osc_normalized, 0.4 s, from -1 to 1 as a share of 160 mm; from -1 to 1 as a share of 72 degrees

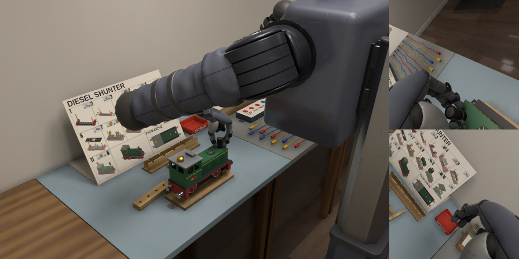R 439 -300 333, 0 0 -100, 94 34 0, 78, tips 15 0 124, 24 93 126, 7 93 126, -10 40 66, -21 39 59. L 397 -104 133, 0 -1 -100, 43 90 -1, 13, tips 14 -31 125, 24 -60 126, 6 -59 126, -10 -40 66, -21 -39 60. Base. Camera -257 766 774, 58 -66 -48, -75 -66 0

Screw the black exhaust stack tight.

[0.000, 0.000, 0.000, 0.000, 0.000, 0.000, -0.62, 0.000, 0.000, 0.000, 0.000, 0.000, 0.000, 0.000, 0.000, 0.000, 0.000, 0.000, 0.000, 0.000, 0.000, 0.000, 0.004, 0.004, -0.008, 0.009, -0.001, 0.006, 1.00, 0.019, -0.147, -0.057, -0.008, 0.037, -0.025, -0.006, 0.038, -0.033, 0.000, 0.000, -0.020, 0.004, 0.000, -0.020, 0.000, 0.000, 0.000]
